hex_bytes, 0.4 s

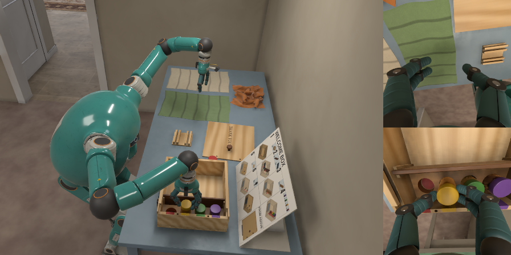R 15 992 743, 0 100 -1, 100 0 -7, 33, tips 0 -26 145, 12 24 146, -12 25 147. L 90 880 1434, -1 100 1, -31 1 -95, 60, tips 0 39 145, 12 -38 146, -12 -38 147. Base. Camera 1090, 2 63 77, 100 -4 0

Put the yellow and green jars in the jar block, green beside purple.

802802888800800800D9A80080080080080080080080080080080080080080080085C800800800800800800800800800800800800
